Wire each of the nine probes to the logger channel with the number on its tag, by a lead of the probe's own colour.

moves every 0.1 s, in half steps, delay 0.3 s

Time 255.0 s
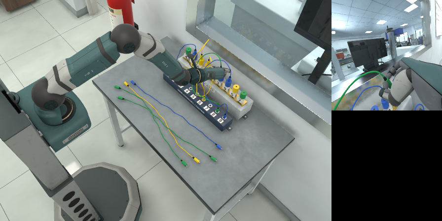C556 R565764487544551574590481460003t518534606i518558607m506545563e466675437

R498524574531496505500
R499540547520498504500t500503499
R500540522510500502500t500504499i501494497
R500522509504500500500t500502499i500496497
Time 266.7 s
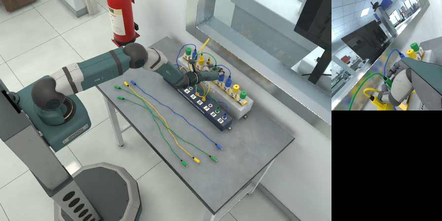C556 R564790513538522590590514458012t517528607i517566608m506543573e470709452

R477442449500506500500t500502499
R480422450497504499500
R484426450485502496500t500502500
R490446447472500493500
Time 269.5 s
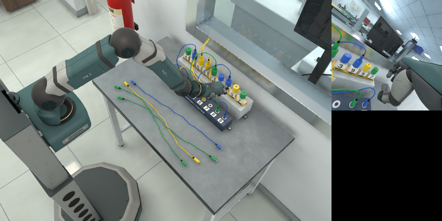C556 R561781456538592511590461520012t517528606i517566608m506544574e468671429

R502524459465484501500
R504528458467484501500
R503534456467484501500
R504542454467482501500
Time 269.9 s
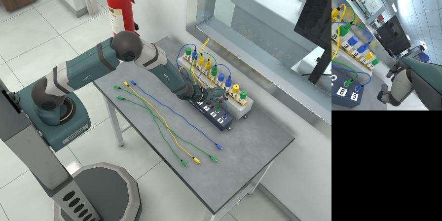C556 R562784449538592494586466537012t517528606i517566608m506544574e469673426

R503552452465482501500
R504562449467484501500
R505576446470486501500
R503588447474488502500
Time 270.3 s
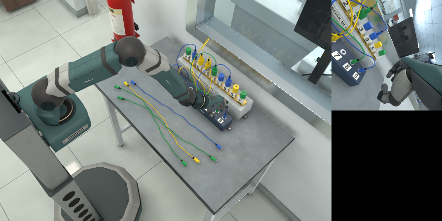C556 R562791439540589477581478554012t517528606i517566608m506544574e471677423

R501596453481494502500
R502598459489498501500
R502586468494500501500
R501568475496500500500
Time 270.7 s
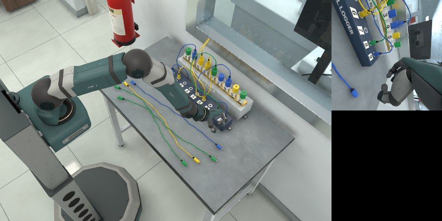C556 R563807426543581460573495568012t517528606i517566608m506544574e476689420

R500538487
hold
R500500500500500500500
hold
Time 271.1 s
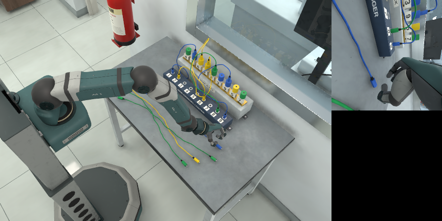C556 R564824419542579456573500569012t517528606i517566608m506544574e480704417

R500502500
R500518500
R499536498
R499540498
R500532500
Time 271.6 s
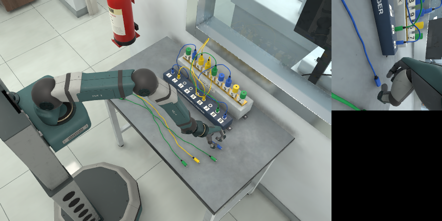C556 R564827418542579455573500569012t517528606i517566608m506544574e480706417

R500516500
hold
R500502500
Rt500504500i500495500
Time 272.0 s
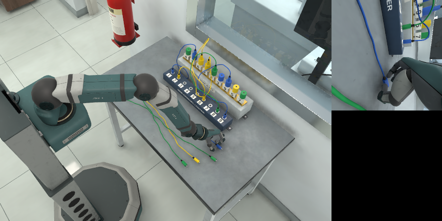C556 R564834418542579455573500569012t517528606i517566608m506544574e480713416

hold
hold
Rt500502500i500496500
Rt500502500
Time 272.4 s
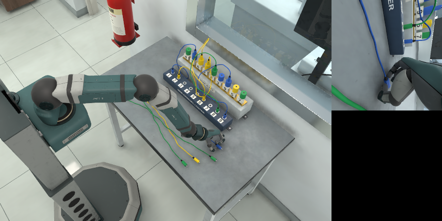C556 R564835418542579455573500569009t517530606i518564607m506544574e480714416

Rt500498500i500500501
Rt501506497i501493497m500500498
Rt502513493i503487493m500500497
Rt502515492i503485491m500500497
Rt501512494i502487493m500500497
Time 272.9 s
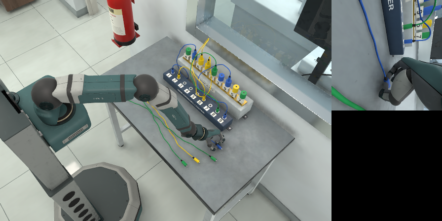C556 R564835418542579455573500569005t517533606i518561607m506544574e480714417

Rt501511495i500488494m500500497
Rt501510496i501489495m500500497
Rt501508496i502491496m500500497
R500486500t501506497i501493497m500500497
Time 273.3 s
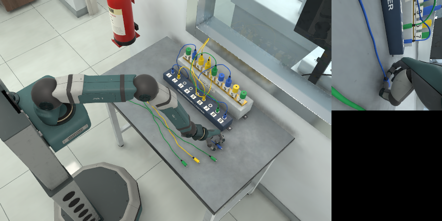C556 R564835418542579455573500568002t518534605i520559607m506544571e480714417

R499458503t501504497i501494497m500500497
R495432513508504498500t501506497i501493496m500500497
R488420530517510498500t500504498i501495498m500500497
R482426545527514500500t500503499i501496498
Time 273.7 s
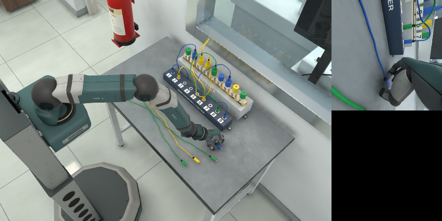C556 R564834418542579455573500569002t518534606i519559608m506544567e480713417

R477442553531516500500t500504498i501495497m500501498
R476458556533518499500t500505498i501494497
R476464561536518500500t500504498
R476466561536516500500t500503498i500496498
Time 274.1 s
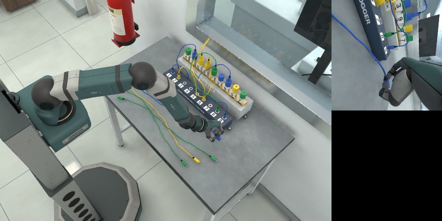C556 R562821423541582460576494565003t518534606i518559608m506544564e479698419

R474466561535516503500t501504498i501495497
R475466559535516503500t501505498i501494497
R476466561535516503500t500504498i501495497
R474468561535514503500t500503498i501496498
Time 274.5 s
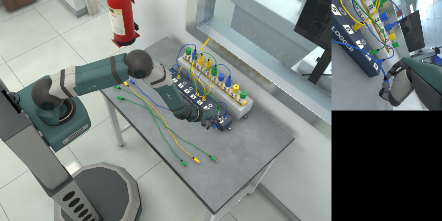C556 R556811437537591479584477550003t518534606i518559608m506545563e476689424

R474468561535514503500
R474470561536514505500t500504498i501495497
R475472563537514507500t500503499i500496498
R475476563537512507500t500504498i500495497
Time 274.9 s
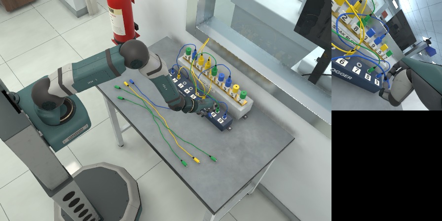C556 R551804450533594499589469533003t518534606i518559608m506545563e473683429

R473478564537512507500i501495498
R474480566535512508500i501494497
R472482567536510509500i501495498
R472486567536510509500t500503499i501496498
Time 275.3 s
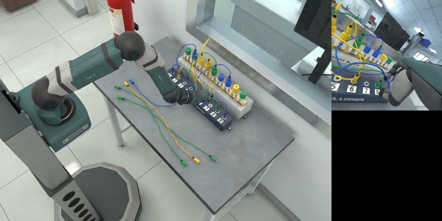C556 R545798464531593521593466515003t518534606i518559607m506545563e470679434

R472492569536510509500t500503498
R470498570537508511500
R471502572537508511500
R471506574536508514500t500502499
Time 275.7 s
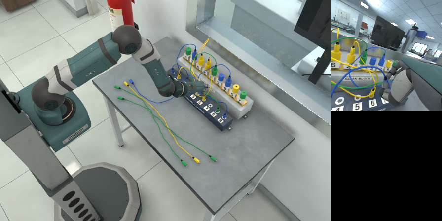C556 R540794478528586542595470499003t518534606i518559608m506545563e467677440

R470512575536506514500t500503499
R468520576536506514500t500504499i500495498
R468528576535506516500t500505498i500494498
R472542567529504515500t501504498i501495498
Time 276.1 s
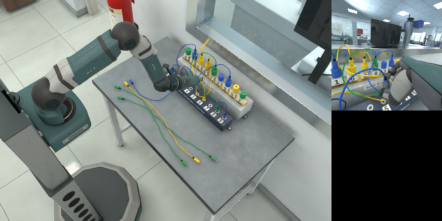C556 R534794494524575562597481486003t518534606i519559608m506545563e465680447

R480562550523504511500
R485574529515502508500t501505498
R495570512t500504498
R497550504502500499500
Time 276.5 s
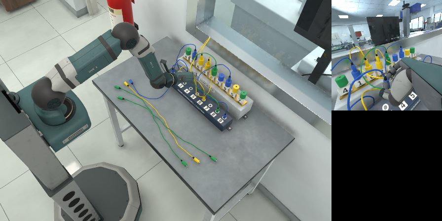C556 R527799510519561577598495479003t517534606i518558608m506545563e463689456

R499524498t500504499m500500501
hold
Ri500496498
hold
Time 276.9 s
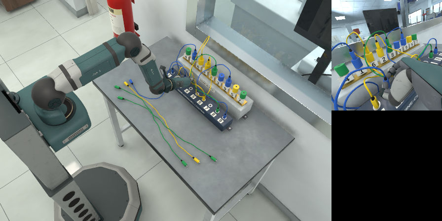C556 R526813514518556581598500478003t518534606i519558608m506545563e464703459

hold
Rm500499501
R500502500498500501500t501503498
R499508498494498501500
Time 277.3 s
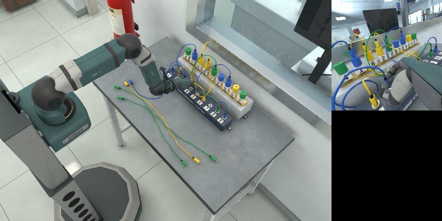C556 R526814514518556581598500478003t517534606i518558608m506545564e465704459

R500512496491496500500m500500501
R501510497494498501500
R500508500
R500508500
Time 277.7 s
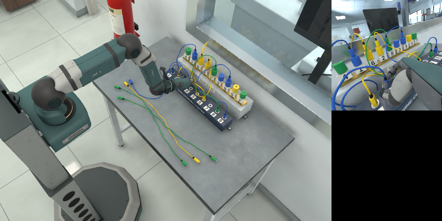C556 R526814513518556581598500478003t518534606i518558608m506544564e465704459

R500508500
R500508500
R499508498
Rt500504499i501495498
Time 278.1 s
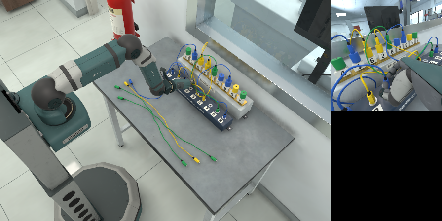C556 R526816513517559579598499480003t518534606i518558608m506544565e465705459

Rt500505498m500500499
Rt500506498i501493497
Rt500507497m500501498
R498504501502500499500t500511495i502489494m500500499
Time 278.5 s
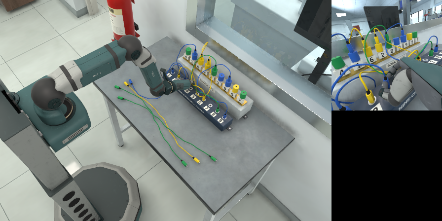C556 R526817513517559579598499480003t519534606i518558608m506544565e465706459

R498508501512504497500t502519490i504482489m500500501
R498510501520506495500t502523485i505478484m500500501
R498510501522506496500m500501500
R498512501519506498500
